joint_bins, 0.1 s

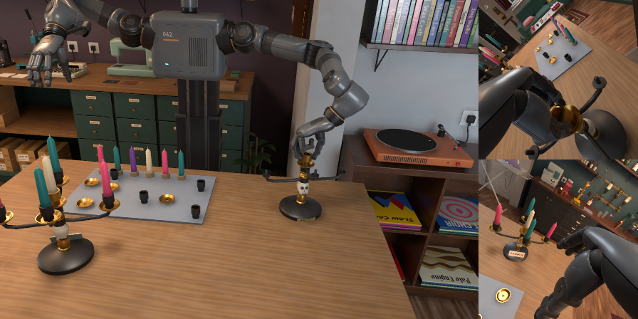R joints 49 118 -47 139 73 -41 66, 522 -299 1254, 15 13 -98, 99 -8 14, 96, tips 17 -13 122, 29 106 123, 6 107 125, -18 107 121. L joints 29 80 -29 78 122 -86 -90, 502 462 1063, 1 -1 -100, -3 100 -1, 25, tips 18 -23 123, 25 -65 125, 6 -65 126, -14 -42 57. Torso joints 796. Camera 1569 350 1557, -89 -8 -44, -11 99 3

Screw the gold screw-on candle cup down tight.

128 128 128 128 128 128 128 255 128 128 128 128 128 128 128 128 128 128 128 128 127 128 129 128 129 129 130 73 128 129 128 128 127 128 128 127 128 128 128 128 128
